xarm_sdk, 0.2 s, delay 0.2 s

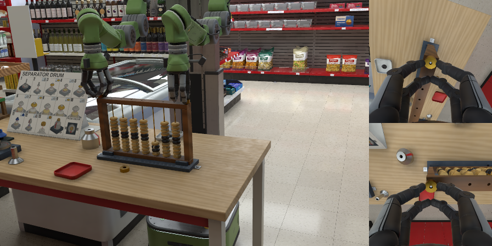R 616 -128 1049, 0 0 -100, 5 100 0, 20, tips 18 -16 146, 18 19 147, -18 6 142, -18 -6 142. L 626 194 1049, 0 0 -100, 99 16 0, 20, tips 18 18 146, 18 -18 146, -18 -6 142, -18 6 143. Base. Camera 1817 652 1372, -89 -33 -31, -34 94 -5
right.set_servo_cartesian([616.1, -128.5, 1048.6, -179.9, 0.2, 177.2])
right.set_gripper_position(133)
right.move_thumb(18.0, -16.3, 146.0)
right.move_index(18.4, 19.4, 146.6)
right.move_middle(-18.4, 6.0, 142.2)
right.move_ring(-18.4, -6.0, 142.2)
left.set_servo_cartesian([626.2, 194.2, 1049.1, -180.0, 0.2, 99.3])
left.set_gripper_position(133)
left.move_thumb(17.6, 17.5, 146.5)
left.move_index(18.4, -18.2, 146.2)
left.move_middle(-18.4, -6.0, 142.4)
left.move_ring(-18.4, 6.2, 142.5)
base.move(0.0, 0.0, 0.0)

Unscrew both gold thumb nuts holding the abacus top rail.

right.set_servo_cartesian([607.0, -112.3, 1049.8, -179.9, 0.2, 233.8])
right.set_gripper_position(34)
right.move_thumb(18.2, -4.9, 141.3)
right.move_index(18.4, -0.1, 139.0)
right.move_middle(-18.4, -1.0, 139.2)
right.move_ring(-18.4, 1.2, 139.3)
left.set_servo_cartesian([638.0, 205.6, 1048.9, -179.9, 0.0, 155.3])
left.set_gripper_position(31)
left.move_thumb(17.9, 5.0, 141.8)
left.move_index(18.4, -0.2, 139.7)
left.move_middle(-18.4, -0.6, 139.2)
left.move_ring(-18.4, 0.4, 140.1)
base.move(-0.2, 0.1, 0.0)
